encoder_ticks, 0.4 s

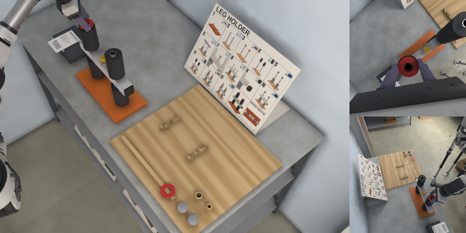R joints -69 97 68 57 84 96 38, 784 392 1084, 30 -16 -94, -49 -87 0, 51. Torso joints 627. Camera 324 -583 2039, 37 41 -83, 74 -67 0
1261,3147,2819,2691,3001,3146,2486,51,627

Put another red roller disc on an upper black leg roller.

1260,3144,2820,2695,3002,3143,2485,41,627
